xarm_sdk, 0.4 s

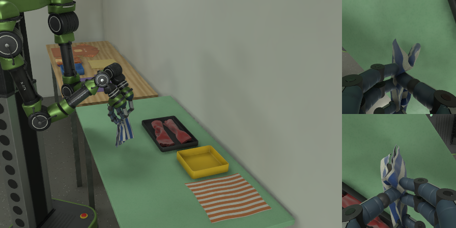R 464 31 187, -2 12 -99, -100 -1 2, 0, tips 0 -6 142, 12 9 144, -12 7 144. L 462 104 187, -2 -12 -99, 100 0 -2, 0, tips 0 5 143, 12 -9 145, -12 -7 146. Base. Camera 1146 -1496 1014, -24 87 -43, 96 27 3
right.set_servo_cartesian([463.8, 31.4, 187.4, 178.9, 7.1, -89.6])
right.set_gripper_position(0)
right.move_thumb(0.0, -5.7, 142.4)
right.move_index(11.5, 8.9, 144.4)
right.move_middle(-11.5, 7.5, 144.3)
left.set_servo_cartesian([462.1, 104.3, 187.4, -179.0, 7.2, 90.3])
left.set_gripper_position(0)
left.move_thumb(0.0, 4.5, 142.9)
left.move_index(11.5, -8.7, 145.0)
left.move_middle(-11.5, -7.2, 145.6)
base.move(0.0, 0.0, 0.0)

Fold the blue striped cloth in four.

right.set_servo_cartesian([461.7, 33.1, 188.4, 178.9, 6.9, -89.6])
right.move_thumb(0.0, 3.2, 138.2)
right.move_index(11.5, 2.5, 142.1)
right.move_middle(-11.5, 0.5, 141.3)
left.set_servo_cartesian([460.2, 106.2, 188.0, -179.1, 7.3, 90.3])
left.move_thumb(0.0, -4.6, 138.3)
left.move_index(11.5, -1.1, 142.0)
left.move_middle(-11.5, 2.2, 141.3)
base.move(20.2, -26.7, 2.4)
